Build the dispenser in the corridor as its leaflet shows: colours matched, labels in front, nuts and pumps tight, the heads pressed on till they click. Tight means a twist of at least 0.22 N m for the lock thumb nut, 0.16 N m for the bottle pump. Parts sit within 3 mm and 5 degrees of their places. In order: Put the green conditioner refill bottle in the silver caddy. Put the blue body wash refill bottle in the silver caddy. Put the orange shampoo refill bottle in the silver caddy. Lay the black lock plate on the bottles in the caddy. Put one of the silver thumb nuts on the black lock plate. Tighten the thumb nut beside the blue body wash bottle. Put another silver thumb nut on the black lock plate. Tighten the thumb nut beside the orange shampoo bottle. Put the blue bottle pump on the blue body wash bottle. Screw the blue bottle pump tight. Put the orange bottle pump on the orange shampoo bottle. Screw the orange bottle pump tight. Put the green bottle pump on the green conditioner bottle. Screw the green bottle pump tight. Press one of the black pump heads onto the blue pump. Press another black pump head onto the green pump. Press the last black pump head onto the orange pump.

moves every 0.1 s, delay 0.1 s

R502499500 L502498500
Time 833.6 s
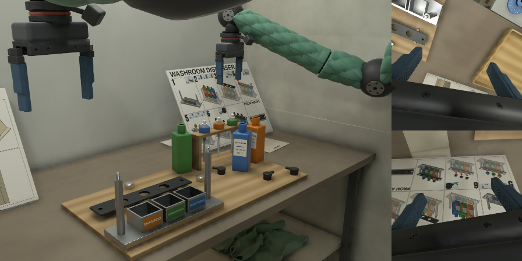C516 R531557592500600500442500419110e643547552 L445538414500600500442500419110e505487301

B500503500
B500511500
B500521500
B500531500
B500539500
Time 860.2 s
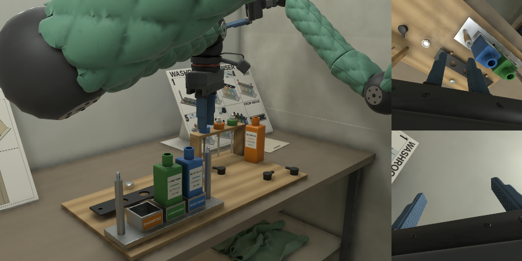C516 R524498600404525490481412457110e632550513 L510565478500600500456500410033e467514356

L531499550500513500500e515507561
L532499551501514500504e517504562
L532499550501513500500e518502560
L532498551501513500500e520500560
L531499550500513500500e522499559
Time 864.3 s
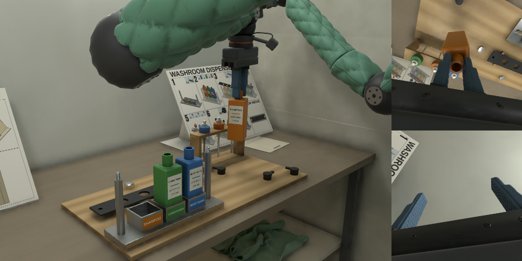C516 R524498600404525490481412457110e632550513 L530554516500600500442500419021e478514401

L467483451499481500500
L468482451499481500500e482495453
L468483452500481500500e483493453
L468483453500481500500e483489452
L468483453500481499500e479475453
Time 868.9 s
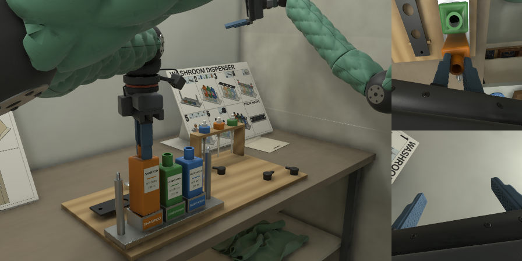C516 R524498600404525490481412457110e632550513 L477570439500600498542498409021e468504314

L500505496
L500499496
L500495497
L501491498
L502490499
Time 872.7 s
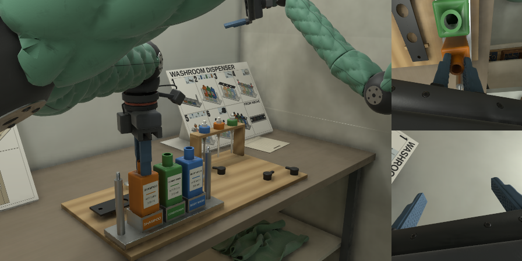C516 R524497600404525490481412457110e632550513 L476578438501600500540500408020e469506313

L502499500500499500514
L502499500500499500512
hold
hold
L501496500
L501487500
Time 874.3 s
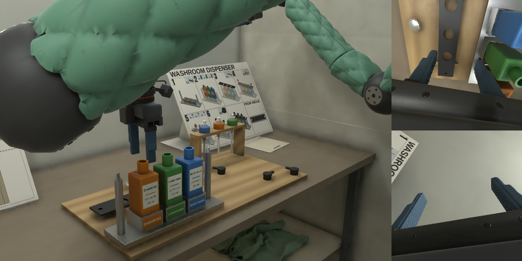C516 R524498600404525490481412457110e632550513 L472583468501600500562499421064e470518340

L499543514500493501500
L500536506501495501500e510514516
L501524501
L500511499
L501503499500500500500
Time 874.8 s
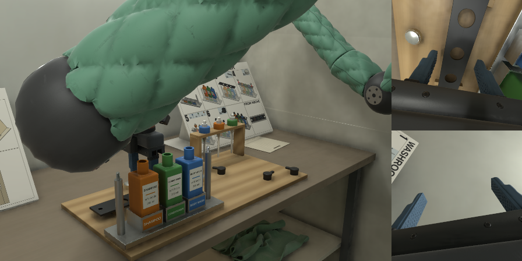C516 R524498600404525490481412457110e632550513 L471601474501600500569500427064e475526348

hold
hold
L501506500
L501513499
L502517499
L501514499500500501460
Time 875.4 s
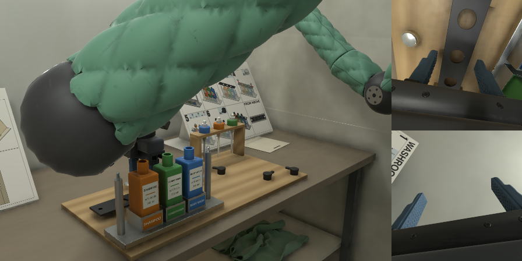C516 R524498600404525490481412457110e632550513 L471604474501600500569499427064e476527348

L501508499500500501460
L500500499501500501460
L501488499
L502475498500500500490
L503461496500500500490e490488501
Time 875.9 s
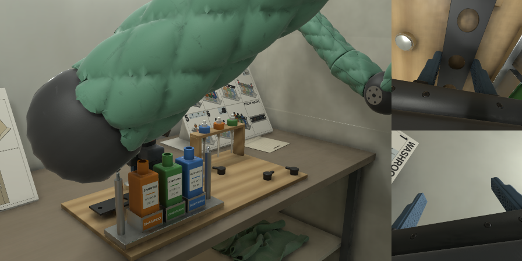C516 R524498600404525490481412457110e632550513 L471607473500600501569501427049e477528348

L505452493500500500490e488484497
L508447488e488484493
L512447483e490485489
L515451478e491485486
L518454474
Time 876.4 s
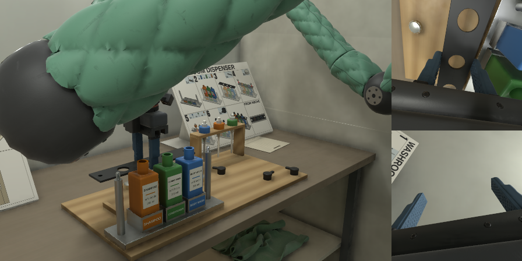C516 R524498600404525490481412457110e632551513 L475582468500600501569501427049e470519339

L520458470
L522464467
L523478466
L522495467499501499500
L516510478e503500487
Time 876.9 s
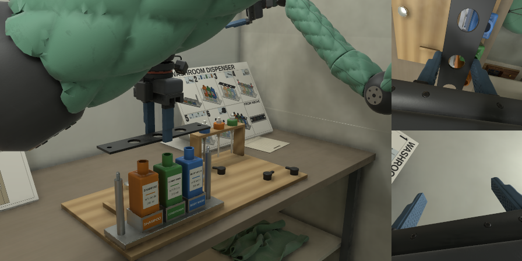C516 R524497600404525490481412457110e632550513 L484565454499600501569501427049e469513328

L507517492e502504498
L502514499
hold
hold
hold
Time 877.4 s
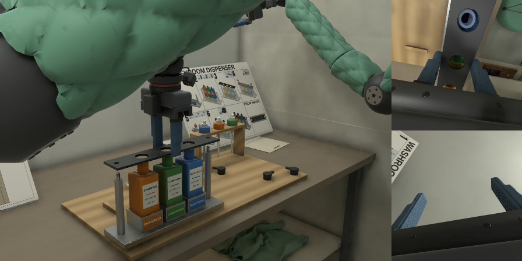C516 R524498600404525490481412457110e632550513 L487571448501600500568500427049e470514323

hold
L502498499
hold
L502498500
hold
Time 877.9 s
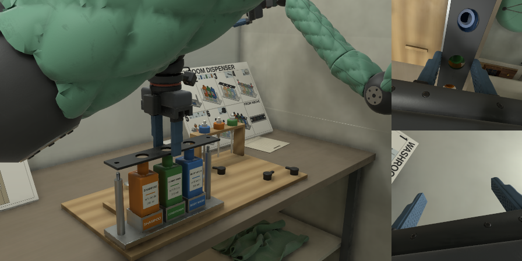C516 R524498600404525490481412457110e632551513 L488571448500600500568500427049e470514323

hold
hold
L503494505500499501500
L504491510
L504496512
L503504509500499500500
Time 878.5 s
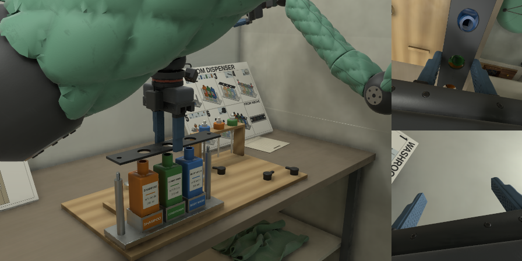C516 R524497600404525490481412457110e632551513 L488569451500600500569500427049e470514325

L503505505
hold
hold
hold
hold
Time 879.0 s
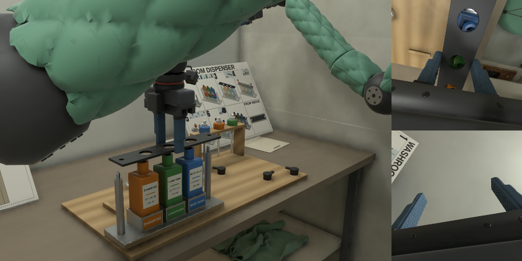C516 R524498600404525490481412457110e632551513 L489571453500600500569500428049e470516327

L501500498
L500500496
L500500494
L500500494
L500501494
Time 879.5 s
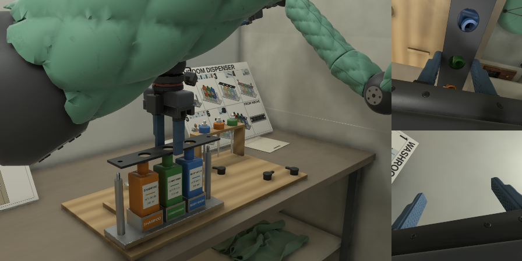C516 R524498600404525490481412457110e632551513 L488572451500600500569500428049e471515326

L500500495500501500500
L500500495
L501501495
L501502496
L501502498
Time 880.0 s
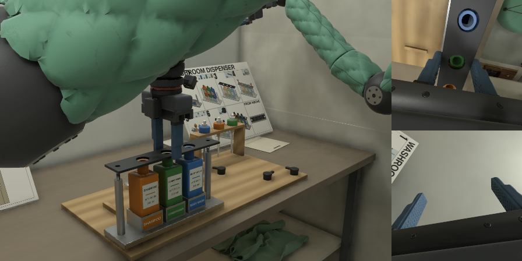C516 R524498600404525490481412457110e632551513 L488573448500600500569500427049e471515323

L501502500
L502502500
L502502500
L501502500
L501501500
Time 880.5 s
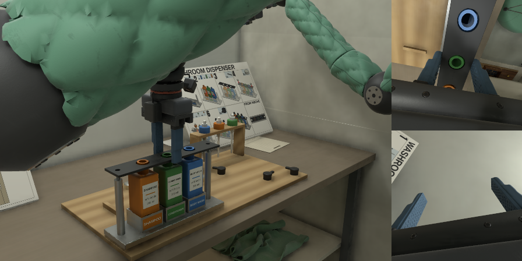C516 R524498600404525490481412457110e632551513 L488575448500600500569500427049e471515323

L502501500
L502502500
L501503500
L501503499
L501503500
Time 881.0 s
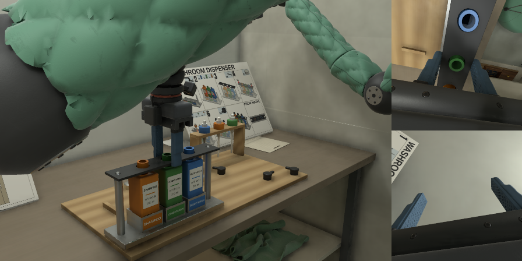C516 R524498600404525490481412457110e632551513 L487577448500600500569500427049e472516323

L501503500
L501503500
hold
hold
L502498500
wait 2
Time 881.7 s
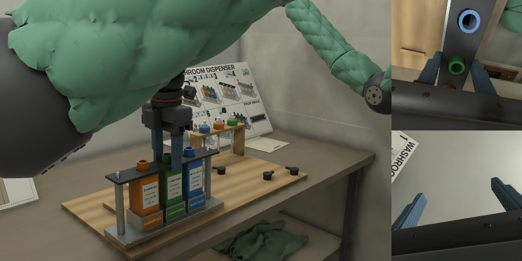C516 R524498600404525490481412457110e632551513 L488578448500600500569500427049e472517323

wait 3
L501498500500500500514
L501498500500500500510
hold
L502499500
L502493500
L501483501
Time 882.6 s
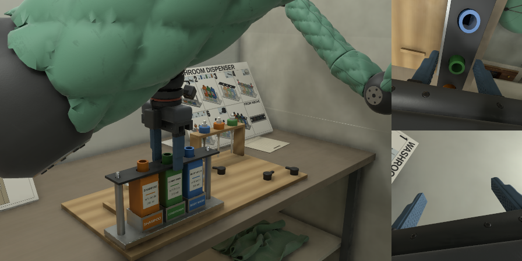C516 R524498600404525490481412457110e632551513 L488578448500600500569500427059e472517323

L495474508
L487473521
L479480534500500500497
L474494542
L473507544500500500493e498507546
